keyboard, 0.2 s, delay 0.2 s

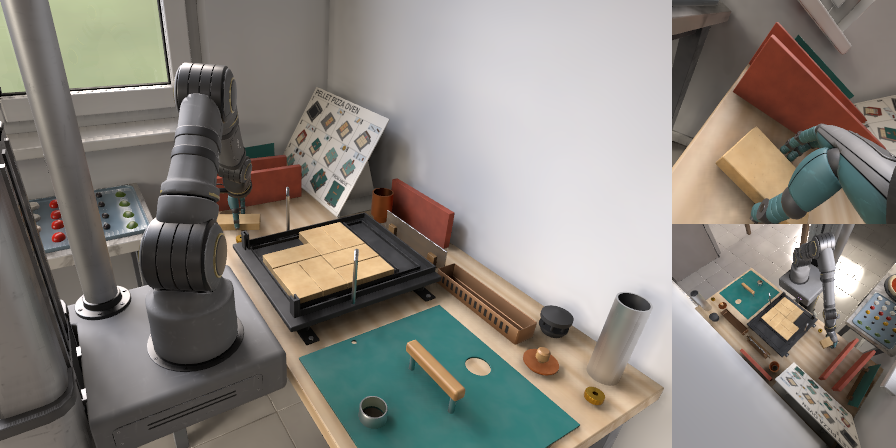R -239 579 1077, 0 100 0, -10 0 99, 64, tips 13 1 105, 18 78 106, 3 78 105. Base. Camera 601, 2 48 88, 100 -4 0

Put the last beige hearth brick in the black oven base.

> x10 thumb 0 -2 0 index -1 -3 0 middle 0 0 -1
